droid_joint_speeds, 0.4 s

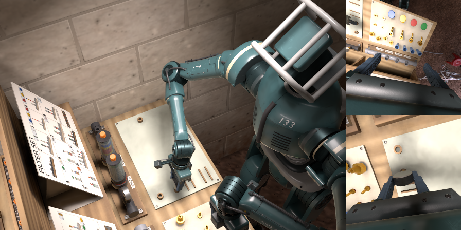R joints 46 48 -85 113 -138 74 75, 369 -182 58, 17 -1 -99, -7 -100 0, 47. L joints 113 50 -94 111 109 -97 62, 406 199 413, 0 0 -100, 0 100 0, 110. Torso joints 489. Base. Camera 721 586 1530, -27 -57 -78, -88 48 -5

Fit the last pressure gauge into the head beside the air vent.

[0.09, 0.08, 0.07, 0.15, 0.12, 0.13, -0.02, 0.67, 0.00, 0.00, 0.00, 0.00, 0.00, 0.00, 0.00, 0.00, 0.000, 0.000, 0.000, 0.000]
